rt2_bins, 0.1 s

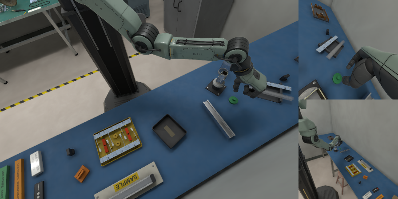R 489 644 99, 0 0 -100, 57 82 0, 15, tips 19 32 149, 20 80 150, 8 52 89, -14 49 79. Camera 736 188 689, -48 2 -88, 22 97 -9

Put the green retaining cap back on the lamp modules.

0 128 128 119 128 128 128 220 128 128 128 128 128 128 128 128 128 128 128 128
